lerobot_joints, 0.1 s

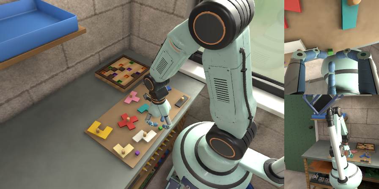R joints 101 17 142 10 34 120, -98 -251 41, -4 20 -98, -63 76 18, 26, tips 0 -21 133, 18 11 133, -18 10 133. Torso joints 196. Base. Camera 430 -88 737, -64 -33 -69, -51 86 7
{"j1.pos": 100.8, "j2.pos": 17.4, "j3.pos": 141.7, "j4.pos": 10.1, "j5.pos": 34.3, "j6.pos": 119.8, "grip.pos": 18, "thumb_x.pos": 0.0, "thumb_y.pos": -21.0, "thumb_z.pos": 132.6, "index_x.pos": 18.0, "index_y.pos": 10.5, "index_z.pos": 132.8, "middle_x.pos": -18.0, "middle_y.pos": 10.5, "middle_z.pos": 132.9, "t1.pos": 195.5, "forward.pos": 0.0, "left.pos": 0.0, "turn_left.pos": 0.0}

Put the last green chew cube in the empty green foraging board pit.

{"j1.pos": 100.7, "j2.pos": 18.1, "j3.pos": 142.2, "j4.pos": 10.7, "j5.pos": 33.3, "j6.pos": 119.4, "grip.pos": 18, "thumb_x.pos": 0.0, "thumb_y.pos": -21.0, "thumb_z.pos": 132.5, "index_x.pos": 18.1, "index_y.pos": 10.6, "index_z.pos": 132.8, "middle_x.pos": -18.1, "middle_y.pos": 10.6, "middle_z.pos": 132.8, "t1.pos": 195.5, "forward.pos": 0.2, "left.pos": 0.2, "turn_left.pos": 0.0}
